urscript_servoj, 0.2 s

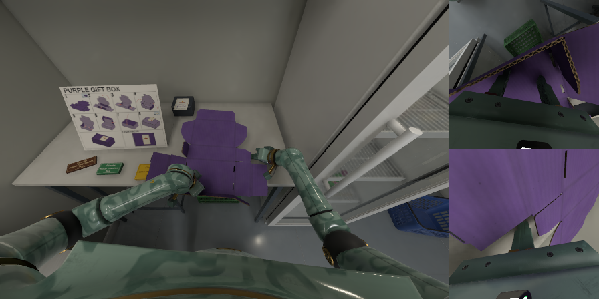R joints 22 9 -18 77 65 -64 24, 541 -86 879, 46 60 -66, -14 78 61, 0. L joints 23 35 -56 115 46 -97 49, 386 152 877, 40 -4 -92, 61 76 23, 56. Torso joints 435. Base. Head 5 52. Camera 108 7 1466, 62 6 -78, 9 -100 0
servoj([0.3886, 0.1533, -0.3194, 1.3365, 1.1325, -1.1255, 0.4229]) # right
rq_move(255) # right
servoj([0.3930, 0.6141, -0.9844, 2.0052, 0.7965, -1.6892, 0.8529]) # left
rq_move(125) # left
set_torso([0.435])
set_base([0.000, 0.000, 0.0000])
set_head([0.0893, 0.9008])

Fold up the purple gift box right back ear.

servoj([0.4152, 0.1438, -0.3375, 1.3273, 1.1144, -1.1941, 0.5127]) # right
servoj([0.4248, 0.5937, -0.9686, 1.9270, 0.9154, -1.6932, 0.8173]) # left
rq_move(124) # left
set_base([0.000, 0.000, -0.0002])
set_head([0.0913, 0.9011])
